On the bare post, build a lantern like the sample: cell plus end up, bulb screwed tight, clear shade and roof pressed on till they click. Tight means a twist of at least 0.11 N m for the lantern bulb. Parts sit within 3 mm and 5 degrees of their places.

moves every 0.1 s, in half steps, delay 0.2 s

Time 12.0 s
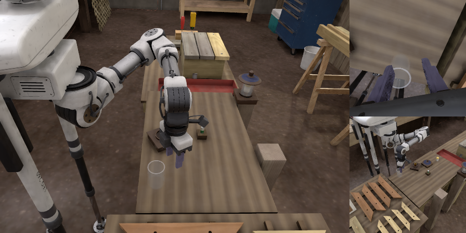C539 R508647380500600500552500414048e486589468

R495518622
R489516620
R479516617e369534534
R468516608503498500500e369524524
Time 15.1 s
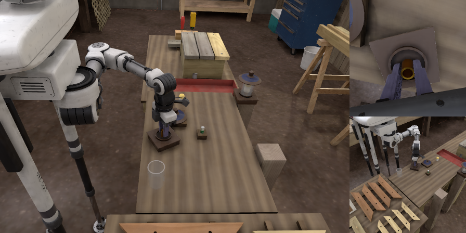C539 R498668430500600500551500414020e429612488

R513422500500502500500e514452498
R531412500500504500500
R548420498500508500500
R575444499500510500500
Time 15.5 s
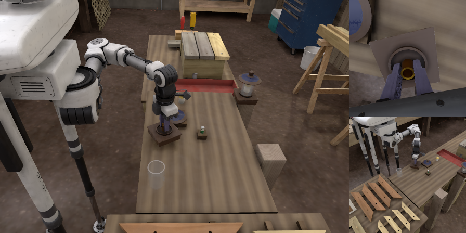C539 R499658430500600500551500414020e430607488

R595472498500514500500
R609494499500516500500e599494487
R614504498500516500500e595492482
R616508501502516499500
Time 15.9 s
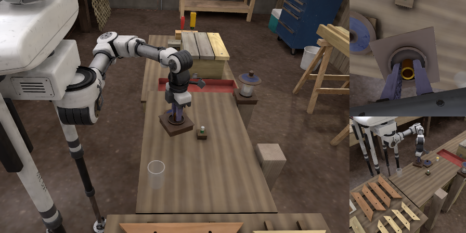C539 R512646430500600500545500411020e444601487

R618510500502516499500
R618510500500516497500
R617508498499516498500e587504463
R615510500500518500500e583500459
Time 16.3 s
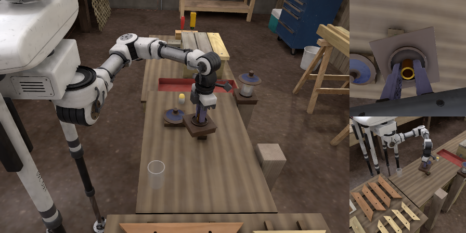C539 R535647431499600500534500406020e463600483

R615510500502518499500e585502452
R616512501502516499500e585510446
R618512500500516497500e582508442
R618512500502516499500e579504433
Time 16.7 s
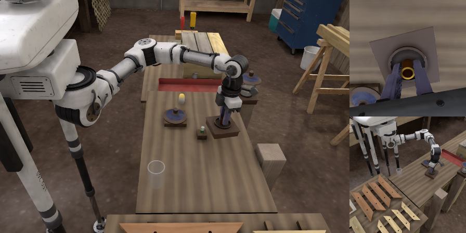C539 R559649431499600499523500403020e481601474

R613514501502516499500e579504426
R602512500502514499500e574508424
R587512500502512499500e558506430
R558512501502508499500
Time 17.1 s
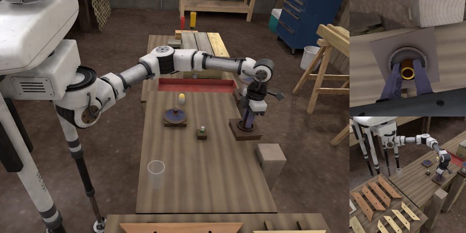C539 R582651431499600499512499401020e498603461

R534514503502506499500
R514510504
hold
hold
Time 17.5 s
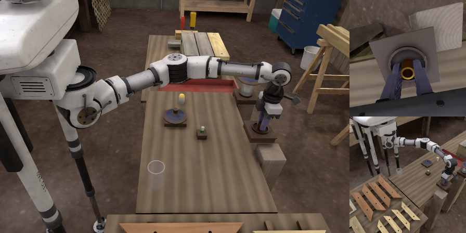C539 R595654431499600500505500400020e508604450

hold
hold
hold
R500498503
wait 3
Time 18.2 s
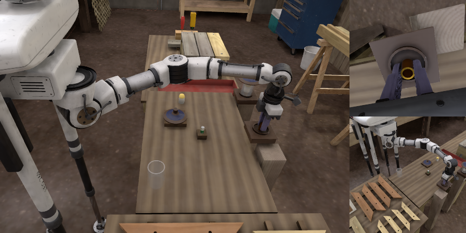C539 R595654431499600500505500400020e508604449

R502500493
R507500484
R513500468
R518500453
